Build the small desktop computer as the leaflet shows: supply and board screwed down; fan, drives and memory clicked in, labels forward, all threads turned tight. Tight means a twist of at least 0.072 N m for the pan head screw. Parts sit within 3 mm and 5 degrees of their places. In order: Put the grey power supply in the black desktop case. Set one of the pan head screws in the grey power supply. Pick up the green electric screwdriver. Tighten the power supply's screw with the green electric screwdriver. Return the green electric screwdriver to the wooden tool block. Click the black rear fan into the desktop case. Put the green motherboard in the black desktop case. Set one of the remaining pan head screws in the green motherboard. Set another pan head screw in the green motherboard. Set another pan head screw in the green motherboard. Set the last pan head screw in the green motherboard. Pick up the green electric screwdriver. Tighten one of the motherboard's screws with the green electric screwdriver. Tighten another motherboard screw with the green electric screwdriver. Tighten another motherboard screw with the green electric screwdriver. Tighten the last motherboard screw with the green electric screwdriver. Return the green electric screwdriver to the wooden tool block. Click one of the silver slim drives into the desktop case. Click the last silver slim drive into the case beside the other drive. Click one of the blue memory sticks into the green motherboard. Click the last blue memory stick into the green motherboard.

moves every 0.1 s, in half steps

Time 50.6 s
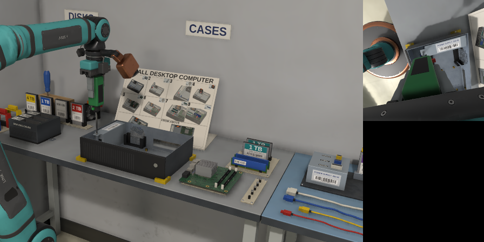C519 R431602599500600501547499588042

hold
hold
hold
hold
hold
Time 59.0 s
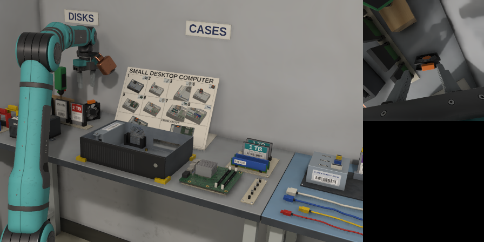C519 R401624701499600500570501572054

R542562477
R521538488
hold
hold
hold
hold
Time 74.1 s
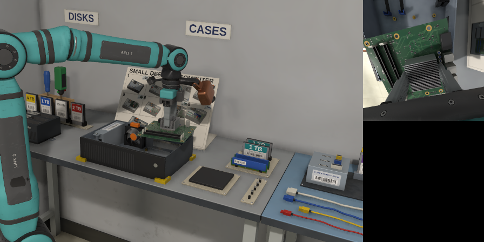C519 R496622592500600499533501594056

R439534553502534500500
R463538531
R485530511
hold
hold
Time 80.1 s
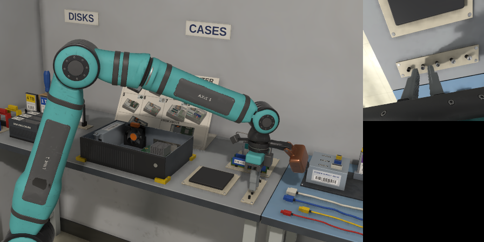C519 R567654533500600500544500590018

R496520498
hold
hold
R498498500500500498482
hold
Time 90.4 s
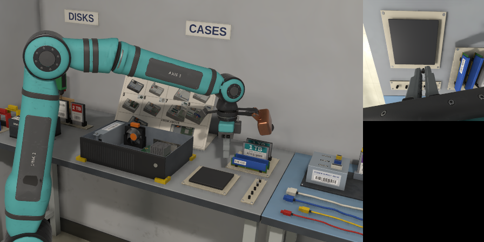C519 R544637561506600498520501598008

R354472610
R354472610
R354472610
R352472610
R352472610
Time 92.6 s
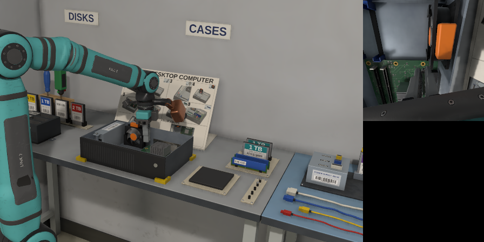C519 R477649612505600499520500598008

R498522498500502500500
R498530498
R500528498
R500524498
R498520498
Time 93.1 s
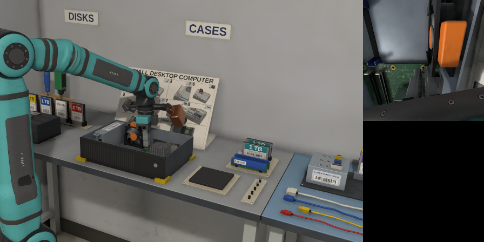C519 R477654612505600499521500598008

R498512500
hold
hold
R498498498500500500510
R498498498500500500505
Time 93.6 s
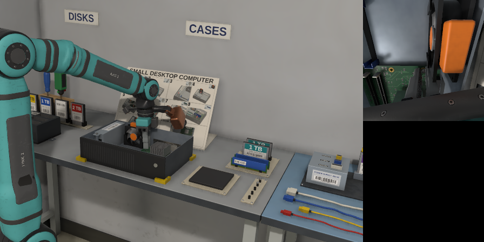C519 R477656612505600499521500598018

hold
hold
hold
hold
R498478500
R498454500
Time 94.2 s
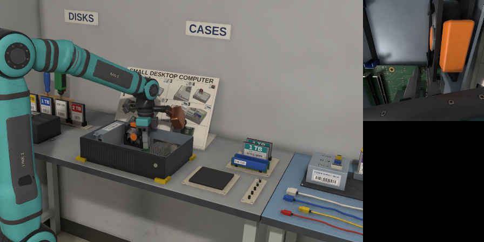C519 R477654612505600499521500598013

R498416500
R500390498
R500380496
R505390492
R524416480500498500500
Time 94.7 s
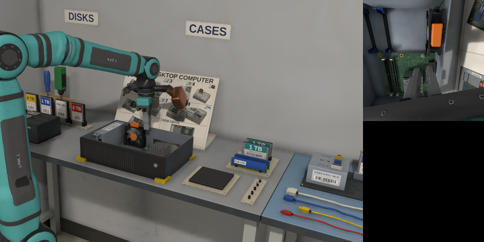C519 R477634612505600499521500598013

R551444464500494500505
R585472443500486500500
R613492425500480502500
R630506410500470502500
R638512405500464502500
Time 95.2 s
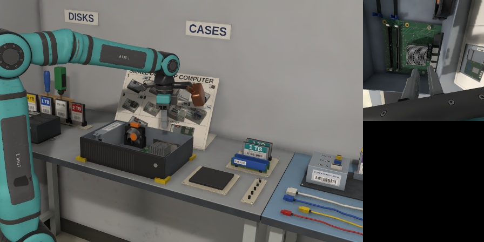C519 R497630599504600500508500600018

R641516401500460502500
R643516401500458500500
R643518401500458500500
R643516401500456500500
R641516401498456502500
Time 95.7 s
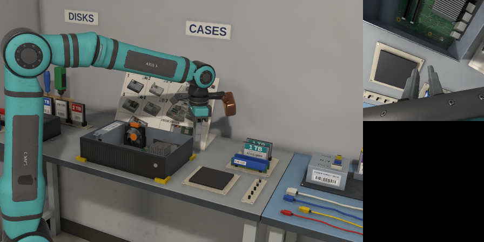C519 R526633580502600501479499598018

R643516401498456502500
R641518401498458502500
R643518401498460500500
R641522401498462500500
R638528405498466500500
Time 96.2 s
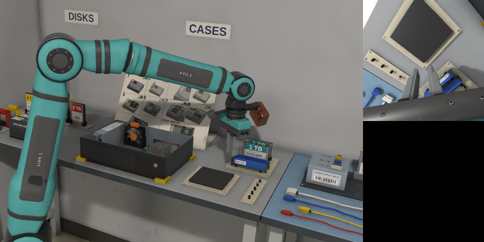C519 R555637560500600500452500588018

R626542412500474500500
R609552425500482500500
R577556446500490500500
R547552468
R519536484
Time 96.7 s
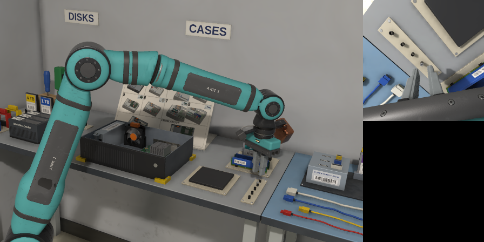C519 R573648548499600500443499582018

hold
hold
hold
hold
R498512500
R496526500500498498500
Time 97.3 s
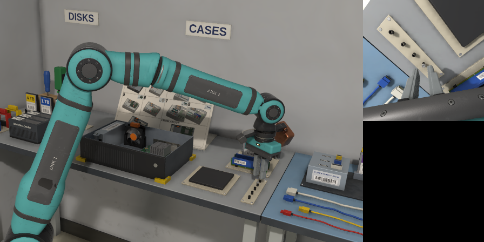C519 R574650548500600500443500582018

R496534500
R496532500
R498520498
R498510498
hold
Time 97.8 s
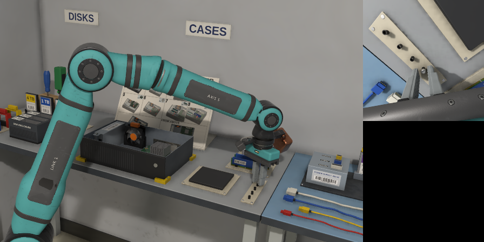C519 R574656548500600500442500581018

R498498500500500500482
hold
hold
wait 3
R498476498
R496452500
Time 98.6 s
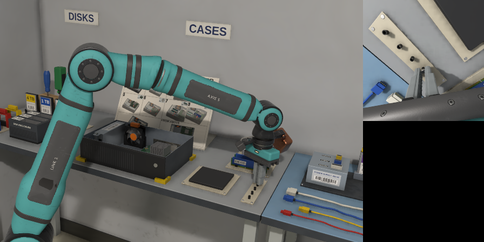C519 R574656548500600500442500581008

R486428503
R469418508
R432430521
R395440532
R358454544
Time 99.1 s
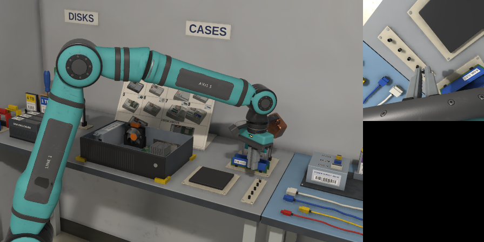C519 R565642551500600500442500581008

R339462549
R331468554
R329470554
R327472554
R325472554
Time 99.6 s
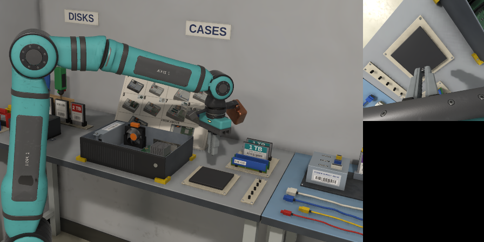C519 R532636562501600500442501581008

R325472554
R327472556
R327472556
R327472556
R327472554
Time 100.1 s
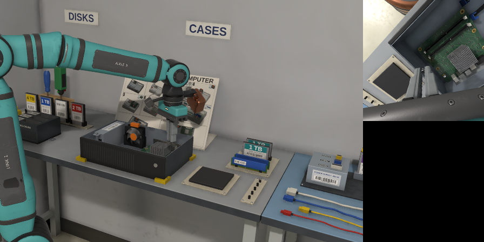C519 R497630573501600500442501581008

R329474554
R341482549
R360496545
R397522532
R436548521
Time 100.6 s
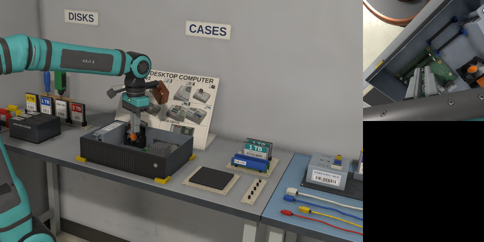C519 R466628583501600500442501581008

R471578510
R490594503
R498592500
R498576498
R498548498
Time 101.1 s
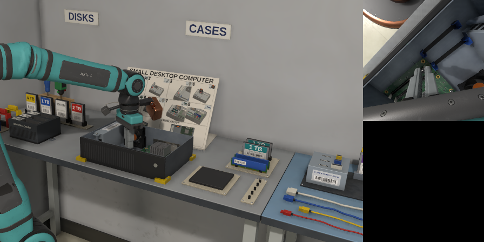C519 R463645584500600500442500581008

hold
hold
R500498498
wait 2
R500510498500502500500
R500522498
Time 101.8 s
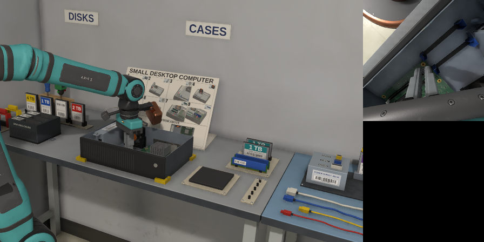C519 R463648584500600500442500582008

R500532498
R500532498
R500528498
R500522500
hold
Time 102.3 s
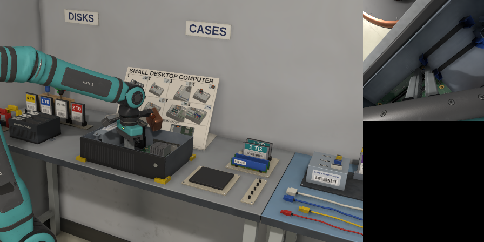C519 R463655584500600500443500582008

hold
hold
R500500498500500500510
R500500498500500500505
hold
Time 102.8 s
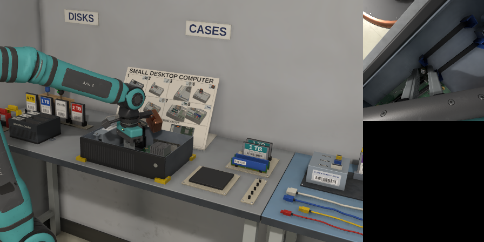C519 R463656584500600500443500582016

hold
hold
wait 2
R498476498
R498452500
R498414500
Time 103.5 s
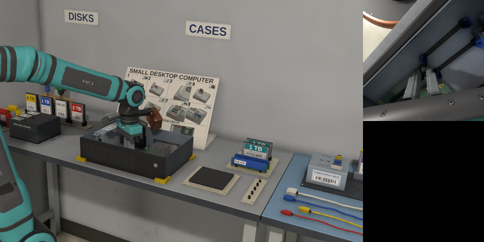C519 R463652584500600500443500582013

R500390498
R502382498
R508390497
R531418490500498500500
R562444483500496500505
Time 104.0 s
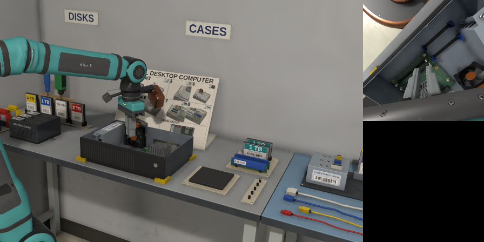C519 R465631583500600500442500582013

R601472472500492500500
R633492463500488500500
R654506456500482500500
R664514453500478500500
R668518454500474500500
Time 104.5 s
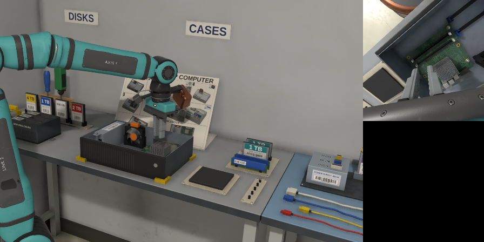C519 R493630576500600500434499575018

R668518454498474500500
R668518454498472498500
R669516452498474498500
R669516452500474498500
R666516453500474498500
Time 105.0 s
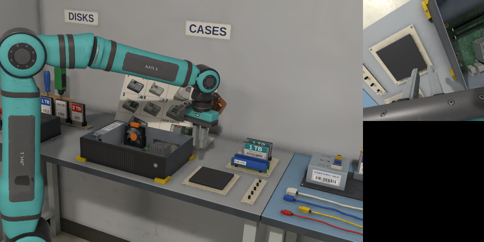C519 R527634567499600500421499562018

R666518453500474498500
R666518453500474498500
R666522453500476498500
R662528455498478498500
R648540460498482498500
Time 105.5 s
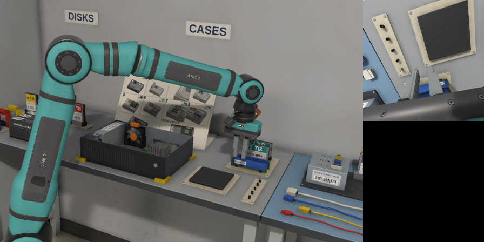C519 R561639559500600500412499547018

R627552464
R590558475500494498500
R554554482
R523536492
hold
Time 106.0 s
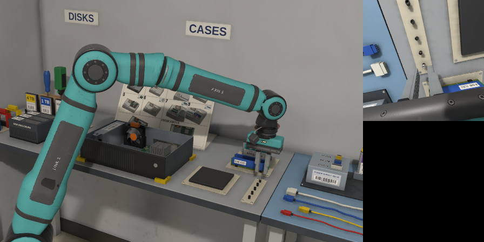C519 R577649555500600500410500544018

hold
R498498500500500500500
hold
hold
R498512498
R496524498
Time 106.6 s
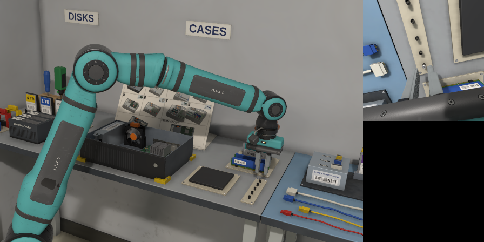C519 R577650555500600500410500544018

R496534498
R496532500
R496520500
R498510500500498500500
hold
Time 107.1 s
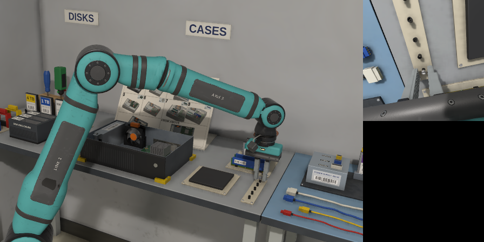C519 R576656555500600500410500544018

R498498498500500500482
hold
hold
hold
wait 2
R498476500
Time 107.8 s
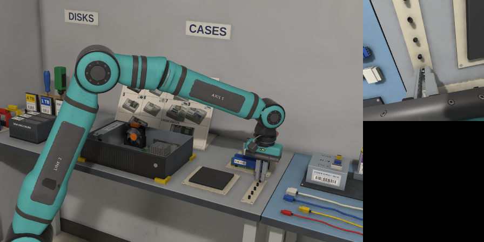C519 R577656555500600500410500544008

R496456500
R490430501
R474422502
R441426507
R403434514
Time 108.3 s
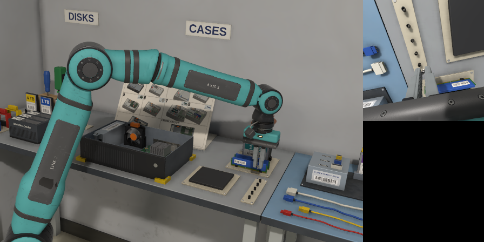C519 R571643555500600500410500544008

R366444519
R344452521
R334458522
R331460524
R331462524
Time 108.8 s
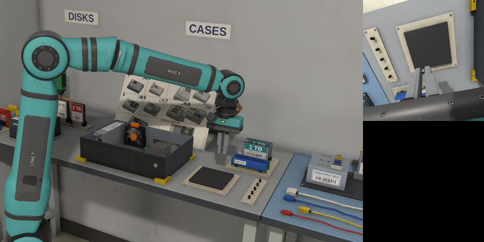C519 R540634560501600500410501544008

R331462526
R329462524
R331464524
R346474521
R364490519
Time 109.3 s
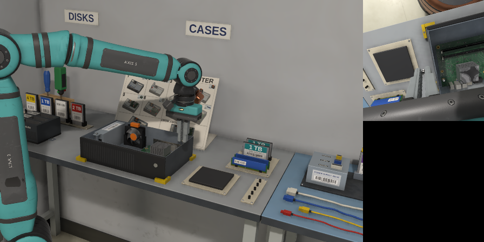C519 R507628565501600500410501544008

R403516514
R439540509
R470568504
R488586499
R496586498
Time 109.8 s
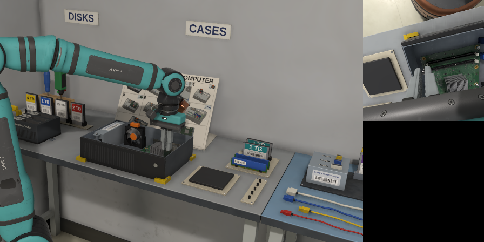C519 R496639567500600500410500544008

R498570498
R498542498
R498520498
hold
hold
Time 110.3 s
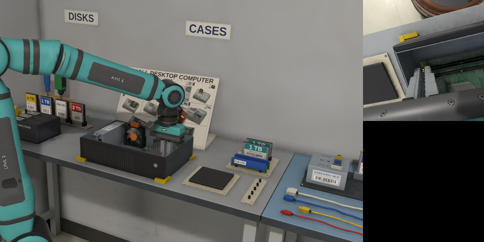C519 R497647567500600500410500544008

hold
R498512500
R498526500
R498536500
R498538498
R498532498
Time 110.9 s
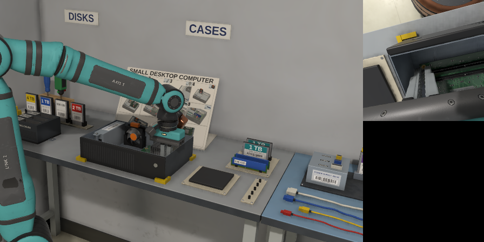C519 R497652567500600500410500544008

R496526498
R498516500
hold
hold
hold
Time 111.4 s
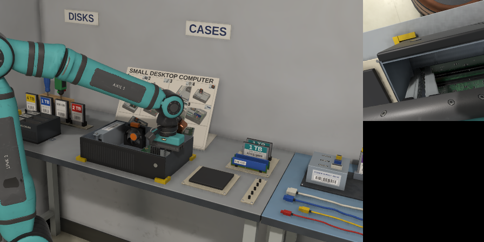C519 R496656567500600500410500544008

R498498498500500500510
R498498498500500500505
R498498498
hold
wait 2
R498476500
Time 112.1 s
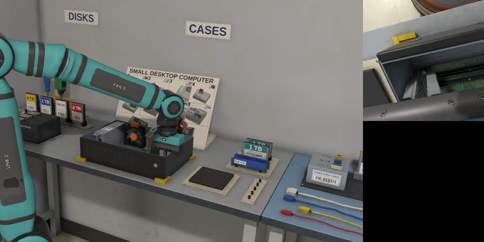C519 R496656567500600500410500544013

R498450500
R498410498
R498382498
R496374502
R489384511
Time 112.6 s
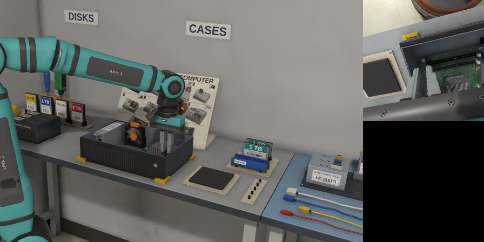C519 R496637567500600500410500544013

R467408535500496500500
R443428564500492500540
R414444595500486500540
R396454616502480500540
R385462629502470500523
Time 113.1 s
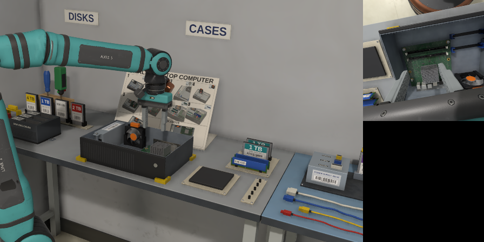C519 R483623583500600499407501536063

R383466635502462500500
R381468635502456502500
R381468635502454502500
R381468635502454502500
R380468637502454502500
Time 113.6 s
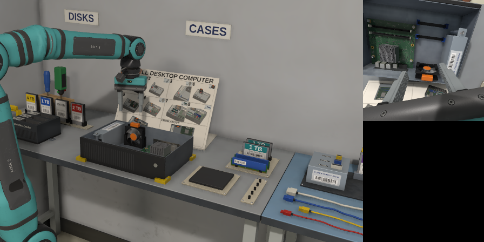C519 R459617610501600500400501507063

R382468637502454502500
R382468637502452502500
R382468637502452502500
R380468637502452502500
R380468637500454502500
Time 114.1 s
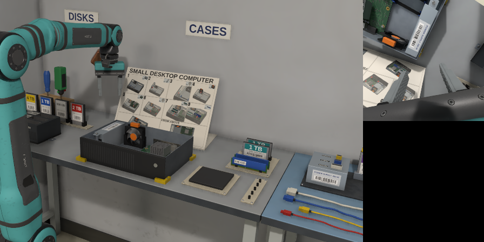C519 R435610638501600500404500474063

R381468635500454502500
R380470637500454502500
R380470637502454502500
R380470637502454502500
R382468637502454502500
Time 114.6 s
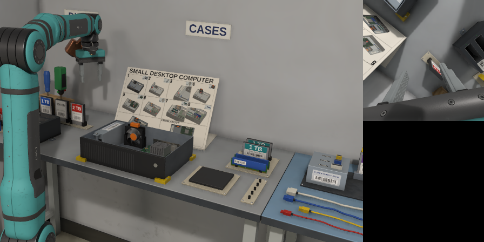C519 R411604665500600500417500444063

R382468637502452502500
R382468637502452500500
R382470637500452500500
R383470635500454500500
R382470637500458502500
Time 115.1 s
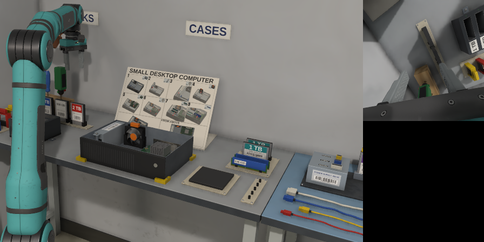C519 R387598693501600500440500420063

R385470635502464502500
R389478629502474502500
R398488616500484500500
R422506590500492500500
R449520560
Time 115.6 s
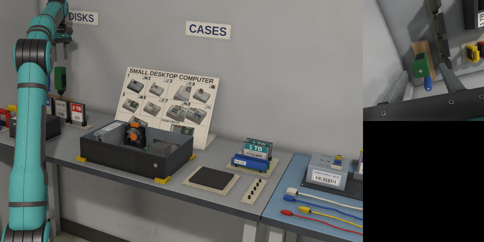C519 R366595717501600499452500412063

R475520530
hold
R500502502
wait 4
R504496498
hold
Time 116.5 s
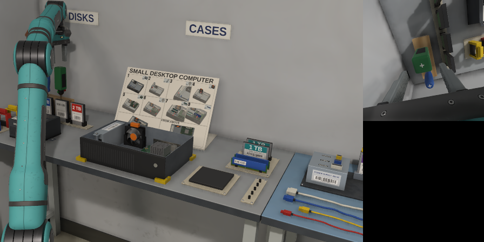C519 R364597719500600500452500412063

hold
hold
hold
R504518498
R506538498
R508562499
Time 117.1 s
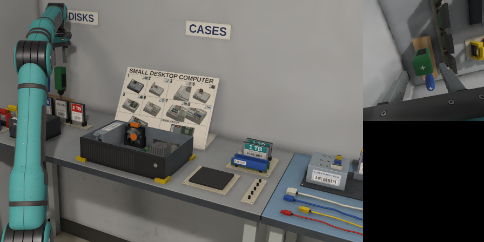C519 R365601720500600500452500412063

R506576497
R504582498
R502584498
R500576498
R500564498
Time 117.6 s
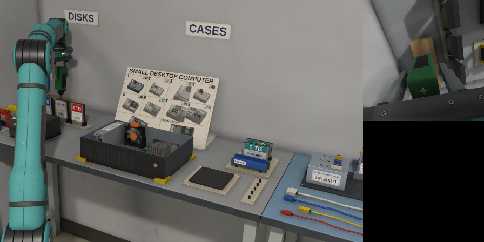C519 R365618720500600500452500412063

R500540496502500502500
hold
hold
R502498498500500500460
R502496498500500500460
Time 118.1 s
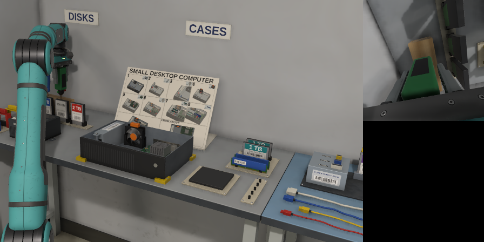C519 R365622719500600500452500412045

R502496498500500500460
R502496498500500500490
R502496498500500500490
R502496498500500500490
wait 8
R500472498
R500446498
